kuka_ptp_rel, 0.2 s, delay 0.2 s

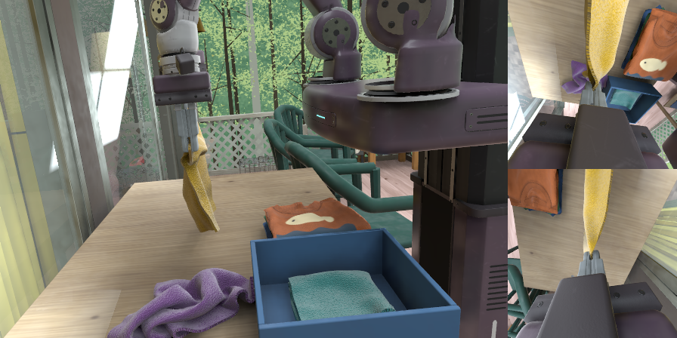R joints 2 21 2 121 9 39 -121, 394 -181 289, -3 10 -99, 93 37 1, 4. L joints -30 34 -4 118 -7 35 -54, 378 23 244, -1 9 -100, -100 0 1, 4. Torso joints 800. Base. Camera 307 716 373, -5 -96 -26, -99 8 -8

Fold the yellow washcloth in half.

R: PTP_REL {A1 -1.57, A2 -0.76, A3 0.24, A4 1.00, A5 -3.14, A6 -0.62, A7 10.93}
R: GRIP(0.0)
L: PTP_REL {A1 0.35, A2 -0.59, A3 -0.04, A4 0.41, A5 0.01, A6 0.18, A7 -0.37}
L: GRIP(0.0)
